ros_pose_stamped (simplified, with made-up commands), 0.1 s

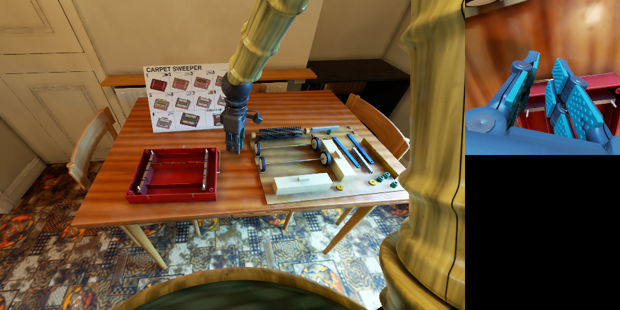R 654 -99 898, 1 2 -100, -85 53 0, 20. Base. Head -8 44. Camera 131 -12 1372, 71 -11 -70, -15 -99 0
pose: {position: {x: 0.6544, y: -0.0988, z: 0.8980}, orientation: {x: -0.487, y: 0.873, z: 0.005, w: 0.006}}
gripper: {position: 0.0201}
base: {forward: 0.0000, left: 0.0000, turn_left: 0.000}
head: {pan: -0.148, tilt: 0.776}

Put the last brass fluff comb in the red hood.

pose: {position: {x: 0.6507, y: -0.1520, z: 0.8967}, orientation: {x: -0.445, y: 0.896, z: 0.002, w: 0.004}}
gripper: {position: 0.0200}
base: {forward: 0.0001, left: 0.0000, turn_left: 0.000}
